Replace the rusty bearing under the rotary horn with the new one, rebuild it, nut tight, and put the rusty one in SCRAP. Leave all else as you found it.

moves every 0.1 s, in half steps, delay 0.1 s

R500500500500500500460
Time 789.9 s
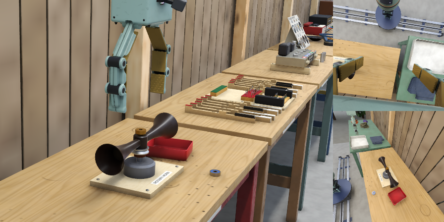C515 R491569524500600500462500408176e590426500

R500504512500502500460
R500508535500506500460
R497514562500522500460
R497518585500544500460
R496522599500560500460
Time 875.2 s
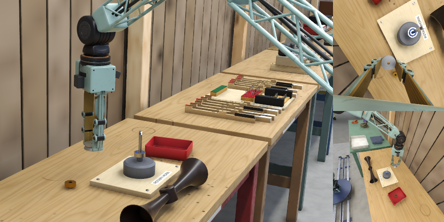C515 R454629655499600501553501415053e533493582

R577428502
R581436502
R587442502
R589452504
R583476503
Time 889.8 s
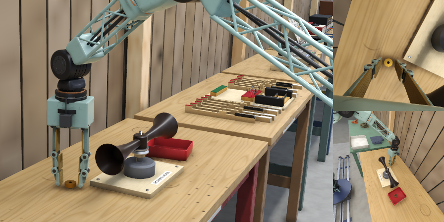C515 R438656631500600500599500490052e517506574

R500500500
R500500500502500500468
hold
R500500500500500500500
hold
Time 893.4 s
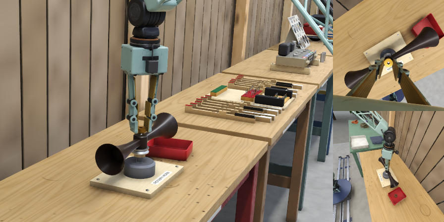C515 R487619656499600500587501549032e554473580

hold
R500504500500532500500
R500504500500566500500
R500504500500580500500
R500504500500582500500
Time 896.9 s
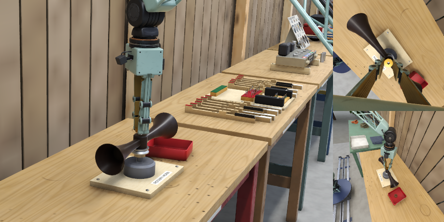C515 R487619656500600500479500598032e553474580

R500500498500582500500
R500500498500582500500
R500498498500582500500
R500498498500566500500
R500498498500534500500
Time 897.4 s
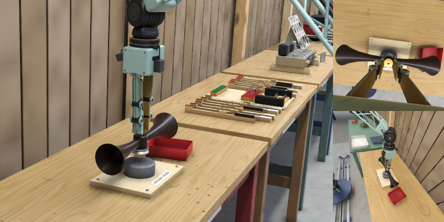C515 R487619656500600500547500588032e553473580

hold
hold
R500500500500498500510
R500500500500498500509
hold
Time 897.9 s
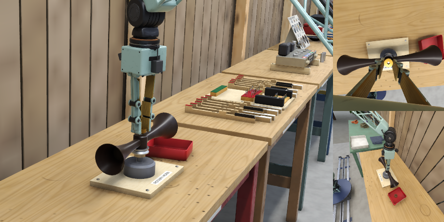C515 R487619656500600500560500580033e553474580

hold
R500498500500496500500
R500500500500470500500
R500500500500438500500
R500500500500422500500
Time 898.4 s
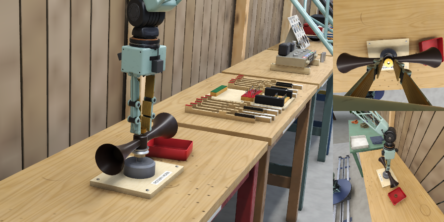C515 R487619656500600500546500589041e553473580

R500500500500420500500
R500500500500422500500
R500500500500420500500
R500500500500420500500
R500500500500422500500
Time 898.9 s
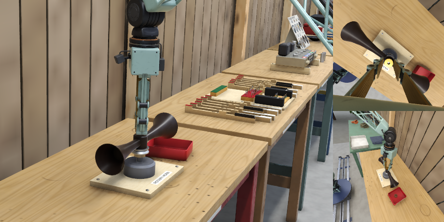C515 R487619656500600500479500598041e553473580

R500500500500422500500
R500500500500420500500
R500500500500420500500
R500500500500422500500
R500500500500422500500
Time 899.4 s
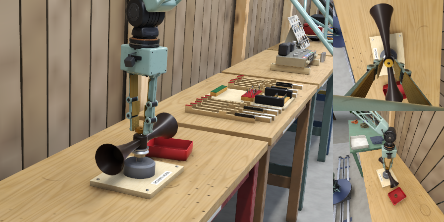C515 R487619656500600500417500557041e553473580

R500500500500420500500
R500500500500420500500
R500500500500420500500
R500500500500422500500
R500500500500422500500
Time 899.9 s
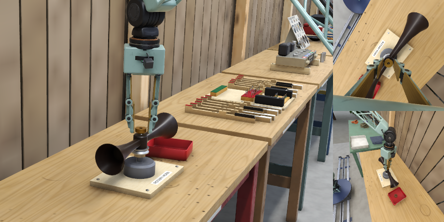C515 R487619656500600500401500484041e553473580

R500500500500420500500
R500500500500420500500
R500500500500422500500
R502500500500422500500
R500500500500420500500
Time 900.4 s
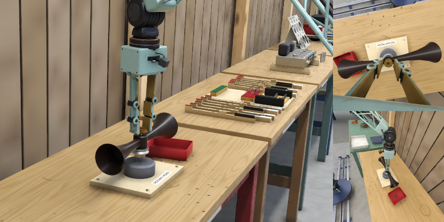C515 R487619656500600500445500416041e554473580

R500500500500420500500
R500500500500420500500
R500500500500420500500
R500500500500422500500
R500500500500422500500
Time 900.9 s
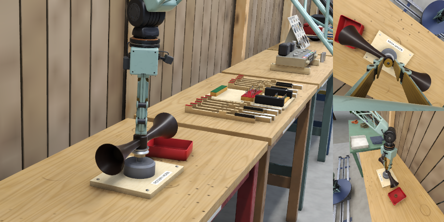C515 R487619656500600500519500402041e554473580

R500500500500420500500
R500500500500420500500
R500500500500422500500
R500500500500422500500
R500500500500420500500
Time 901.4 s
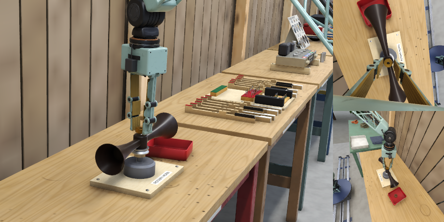C515 R487619656500600500581500442041e553473580

R500500500500420500500
R500500500500420500500
R500500500500420500500
R500500500500422500500
R500500500500430500500
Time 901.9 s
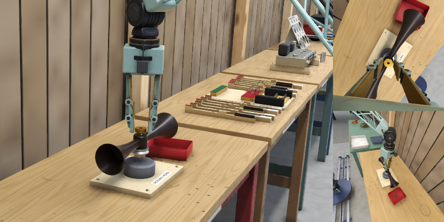C515 R487619656500600500600500507041e553473580

R500500500500458500500
hold
hold
R500500500500500500479
hold
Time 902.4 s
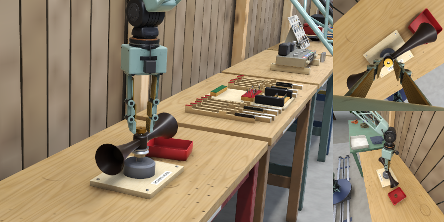C515 R487619656500600500592500540041e553473580

hold
hold
hold
hold
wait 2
R502500500500536500500
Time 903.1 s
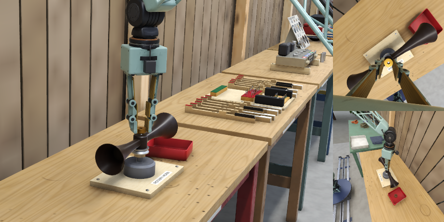C515 R487619656500600500592500540032e553473580

R502500500500570500500
R502500500500582500500
R502500500500582500500
R502500500500582500500
R502500500500582500500
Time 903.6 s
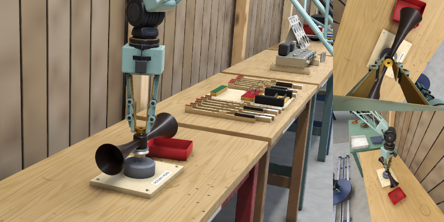C515 R487619656500600500597500477032e553473580

R502500500500582500500
R502500500500582500500
R502500500500582500500
R504500501500582500500
R504500499500582500500
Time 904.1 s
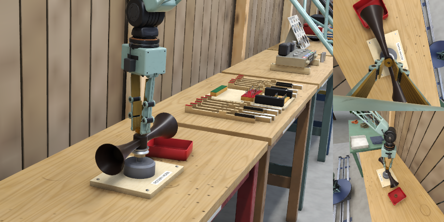C515 R486619656500600500553500415032e553474580

R504500499500582500500
R504500499500584498500
R504500499500584498500
R504500499500582500500
R504500499500582500500
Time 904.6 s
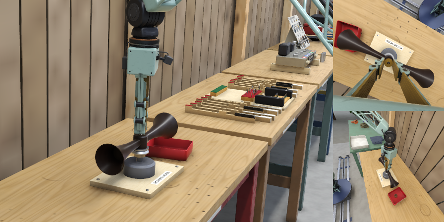C515 R486619656500600500477500403032e554473580

R504500499500582498500
R502500498498582498500
R503500496498582498500
R503500496500582500500
R503500496500582500500
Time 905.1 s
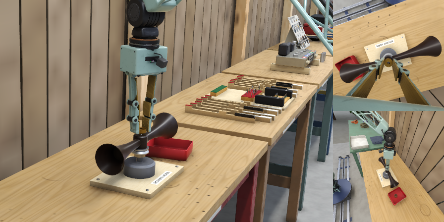C515 R487619656500600500420500440032e553473580

R503500496498582500500
R503500496498582500500
R503500496498584500500
R503500496498582500500
R503500496498582500500
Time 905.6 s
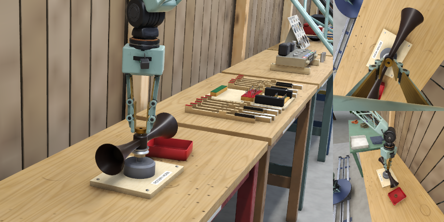C515 R487619656500600501402500521032e553473580

R501500496498582500500
R501500496498582500500
R500500498498582502500
R500500498500582502500
R500500498500582500500
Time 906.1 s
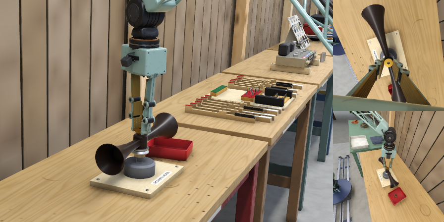C515 R487619656500600500439500579032e553473580

R500500498500582500500
R500500498500582500500
R500500498500582500500
R500500498500582500500
R500500498500580502500
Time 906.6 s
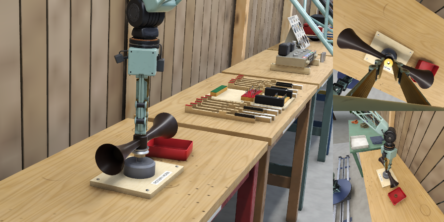C515 R487619656500600500520500598032e553473580

R500500498500566500500
R500500500500542500510
R500500500500520500509
R500500500500506500500
hold
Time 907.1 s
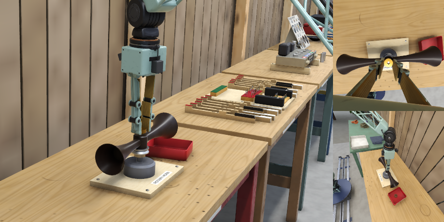C515 R487620656500600500560500580036e554473580

hold
hold
R500500500500466500500
R500500500500432500500
R500500500500420500500
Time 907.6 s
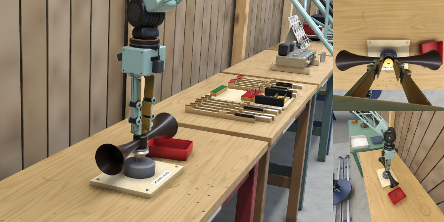C515 R487619656500600500538500593041e553473580

R500500500500422500500
R500500500500422500500
R500500500500420500500
R500500500500420500500
R500500500500420500500
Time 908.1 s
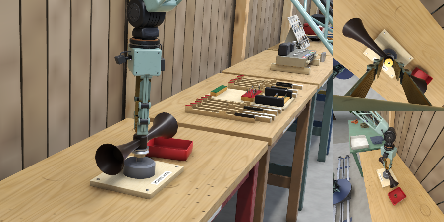C515 R487620656500600500463500593041e554473580

R500500500500420500500
R500500500500422500500
R500500500500422500500
R500500500500420500500
R500500500500420500500
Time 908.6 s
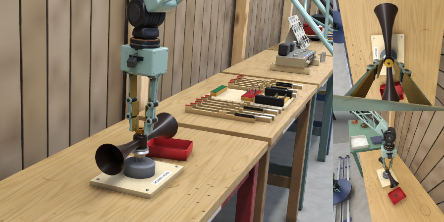C515 R487619656500600500413500549041e554473580

R500500500500420498500
R500500500500422498500
R500502500500422500500
R502500500500420500500
R500500500500420500500
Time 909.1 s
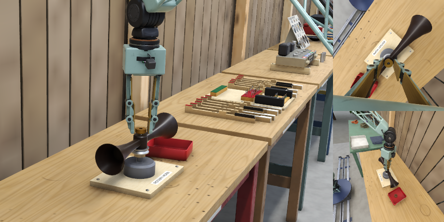C515 R487620656500600500405500468041e553473580

R498500500500422500500
R500500500500422500500
R500500500500420500500
R500500500500420500500
R500500500500422500500
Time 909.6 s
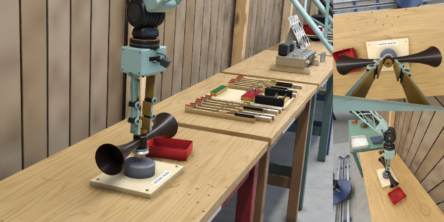C515 R487620656500600500454500411041e553473580

R500500500500422500500
R500500500500422500500
R500500500500420500500
R500500500500420500500
R500500500500422500500
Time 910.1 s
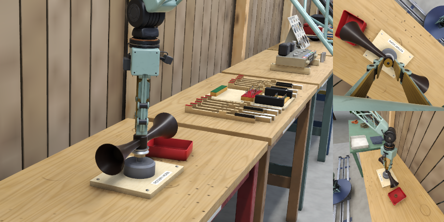C515 R487620656500600500521500402041e553473580

R500500500500422500500
R500500500500420500500
R500500500500420500500
R500500500500422500500
R500500500500422500500
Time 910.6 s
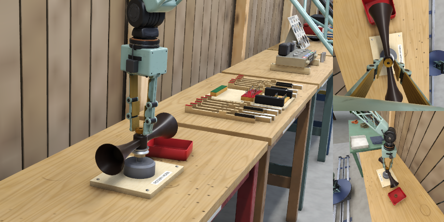C515 R487620656500600500582500443041e553474580

R500500500500420500500
R500502500500420500500
R500500500500420500500
R500500500500420500500
R500500500500432500500
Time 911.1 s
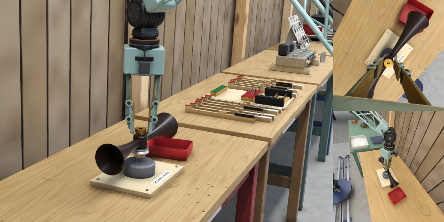C515 R487620656500600500597500523041e553474580

R502500500500462500500
hold
R500500500
R498500500500500500479
hold
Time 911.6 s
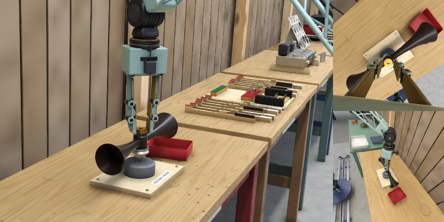C515 R487620656500600500592500540041e553474580

hold
hold
hold
hold
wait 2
R502500500500536500500
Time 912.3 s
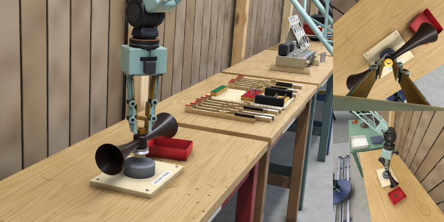C515 R487620656500600500592500540032e553474580

R502500500500570500500
R502500500500582500500
R502500500500582500500
R502500500500582500500
R502500500500582500500
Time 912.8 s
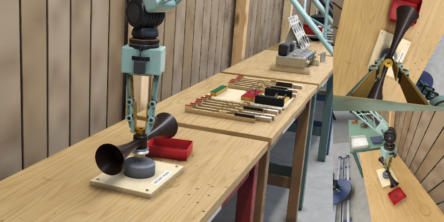C515 R487620656500600500595500469032e553474580

R502500500500582500500
R502500500500582500500
R502500500500582500500
R502500498500582500500
R504500499500582500500
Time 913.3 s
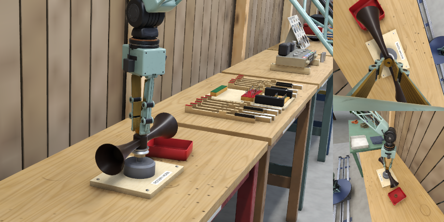C515 R486620656500600500546500411032e553474580

R504500499500582500500
R504500499500582500500
R504500499500582498500
R504500499500582498500
R504500499500582500500
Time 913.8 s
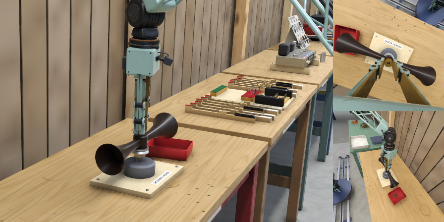C515 R486620656500600500478500403032e553474580

R504500499500582500500
R502500498500582498500
R503500496498582498500
R503500496498582500500
R503500496500582500500
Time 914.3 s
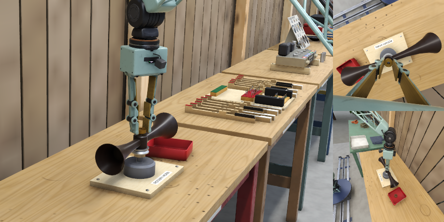C515 R487620656500600500412500453032e553473580

R503500496498582500500
R503500496498582500500
R503500496498582500500
R503500496498582500500
R503500496498582500500
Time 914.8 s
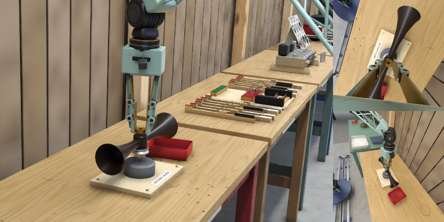C515 R487620656500600500404500529032e553474580

R501500496498582500500
R501500496498582500500
R501500496500582500500
R500500498500582500500
R500500498498582502500
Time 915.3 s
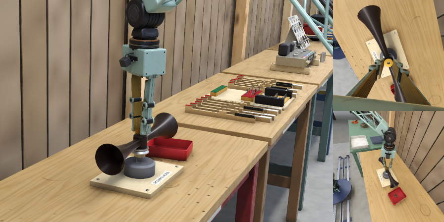C515 R487620656500600500452500588032e553474580

R500500498500582502500
R500500498500582500500
R500500498500580500500
R500500498500580500500
R500500498500582500500
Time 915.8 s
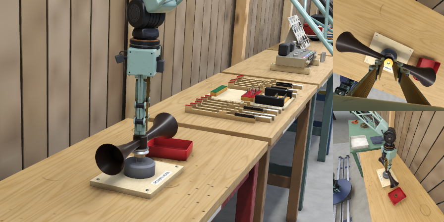C515 R487620656500600500528500596032e553473580

R500500498500566500500
R500500500500542500510
R500500500500520500509
R500500500500506500500
hold
